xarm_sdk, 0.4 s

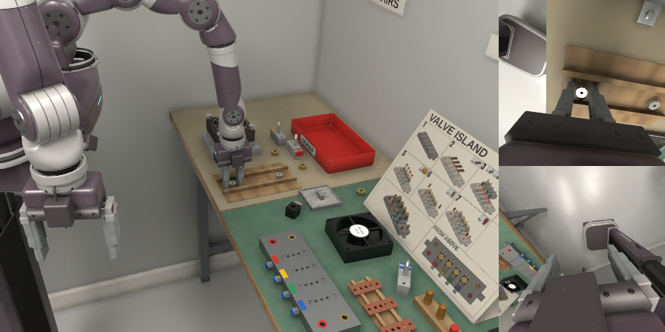R 218 -344 299, 0 0 -100, -100 -6 0, 94. L 435 235 16, 1 0 -100, 94 34 1, 30. Base. Camera 455 -880 799, 2 84 -55, 100 -1 2
right.set_servo_cartesian([218.3, -343.9, 299.3, -179.8, -0.1, -86.3])
right.set_gripper_position(850)
left.set_servo_cartesian([435.1, 235.1, 15.7, 179.7, -0.1, 110.1])
left.set_gripper_position(267)
base.move(0.0, 0.0, 0.0)

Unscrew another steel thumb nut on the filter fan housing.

right.set_servo_cartesian([218.0, -344.0, 299.3, -179.8, -0.2, -86.3])
left.set_servo_cartesian([435.4, 234.8, 46.4, 179.7, -0.1, 107.6])
base.move(0.0, 0.1, 0.0)
